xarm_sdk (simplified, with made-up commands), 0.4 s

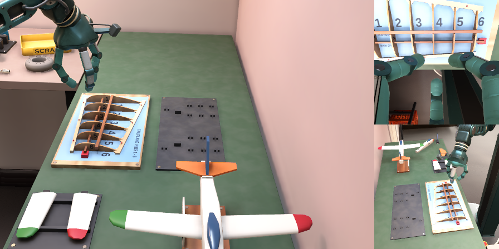R 222 209 142, 10 4 -99, -36 -93 -7, 39, tips 0 -28 153, 24 14 152, -24 14 152. Base. Camera 606 -755 598, -12 87 -49, 99 16 4
arm.set_servo_cartesian([221.9, 209.0, 142.5, -175.9, -4.6, -21.3])
arm.set_gripper_position(227)
arm.move_thumb(0.0, -28.3, 152.7)
arm.move_index(24.3, 14.0, 152.5)
arm.move_middle(-24.0, 13.9, 152.3)
base.move(0.0, 0.0, 0.0)

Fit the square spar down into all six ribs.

arm.set_servo_cartesian([214.9, 198.4, 157.9, -173.8, -7.5, -22.4])
arm.set_gripper_position(231)
arm.move_thumb(0.0, -28.4, 152.7)
arm.move_index(24.9, 14.0, 152.6)
arm.move_middle(-23.8, 14.0, 152.2)
base.move(0.2, 0.0, 0.0)
